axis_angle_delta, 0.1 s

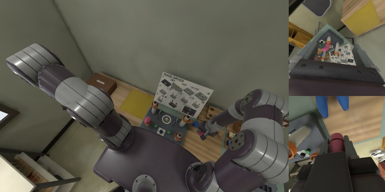R 365 -231 180, 1 -1 -100, -16 -99 1, 40. L 145 436 353, 25 -37 -90, 82 57 -1, 94. Base. Camera 3 32 991, 47 24 -85, 45 -89 0

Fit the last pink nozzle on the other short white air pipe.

right position: -2.9 4.7 1.3; rotation: 0.25 0.17 0.95 1.6; gripper: 3.0
left position: 0.0 0.0 0.0; rotation: -0.71 -0.71 -0.03 0.1
base: 0.0 0.0 0.0
